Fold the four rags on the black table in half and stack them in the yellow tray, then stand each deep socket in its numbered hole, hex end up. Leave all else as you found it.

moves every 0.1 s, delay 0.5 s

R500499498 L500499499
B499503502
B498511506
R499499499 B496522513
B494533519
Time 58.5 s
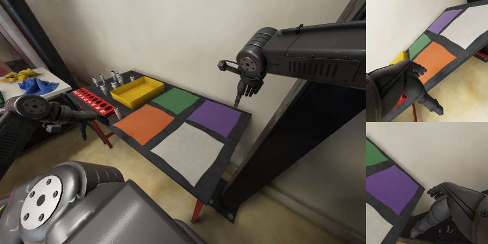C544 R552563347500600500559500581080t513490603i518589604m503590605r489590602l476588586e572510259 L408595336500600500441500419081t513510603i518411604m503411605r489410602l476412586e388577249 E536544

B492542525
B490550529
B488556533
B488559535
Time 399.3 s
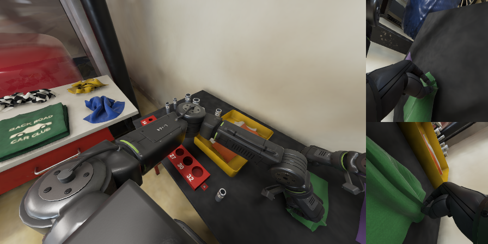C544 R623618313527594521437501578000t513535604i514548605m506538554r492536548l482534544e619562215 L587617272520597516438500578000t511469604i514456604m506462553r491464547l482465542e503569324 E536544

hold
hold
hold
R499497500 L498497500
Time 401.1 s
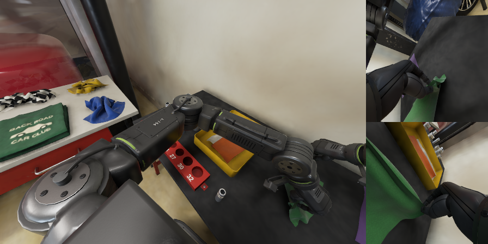C544 R624607313527594522437500578000t513535604i514548605m506538554r492536549l482534544e619559214 L585606274520597516438500578000t511469604i514456604m506462553r491464547l482465542e501563327 E536544

R499477499 L496478503
R500477500 L496478502
R500478500 L496478502
R499478500 L496478502
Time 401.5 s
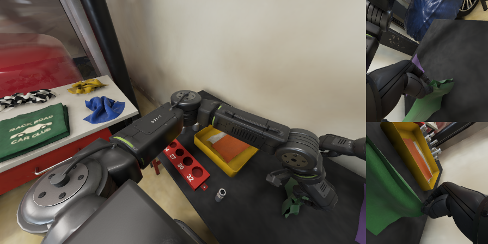C544 R624600313527594522437500578000t513535604i514548605m506538554r492536549l482534544e620556213 L584600275520597516437500578000t511469604i514456604m506462553r491464547l482465542e500559328 E536544

R499478499 L496478502e498487501
R499478499 L496478502e498488501
R499478499 L496478502e498488501
R499480500 L497480502e498491501
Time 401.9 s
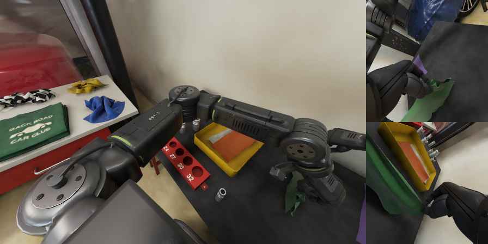C544 R624594313527594522437500578000t513535604i514548605m506538554r492536549l482534544e620552213 L583594276520597517437500578000t511469604i514456604m506462553r491464547l482465542e499555329 E536544

R499482500 L497482502e499491500
R499485500 L497486502e499492500
R499488499 L497489501
hold
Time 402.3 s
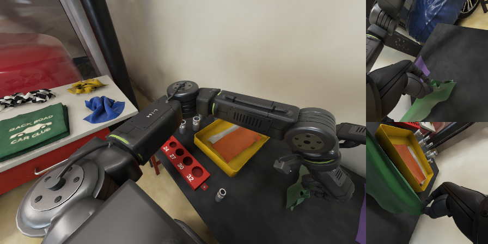C544 R625586313527594522437500578000t513535604i514548605m506538554r492536549l482534544e620550213 L582586277520597517437500578000t511469604i514456604m506462553r491464547l482465542e499552329 E536544

hold
R499498500
hold
hold
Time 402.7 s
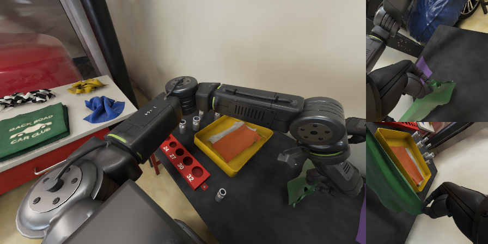C544 R625581313527594522437500578000t513535604i514548605m506538554r492536549l482534544e619548214 L581581278520597517437500578000t511469604i514456604m506462553r491464547l482465542e498549329 E536544

hold
hold
hold
hold
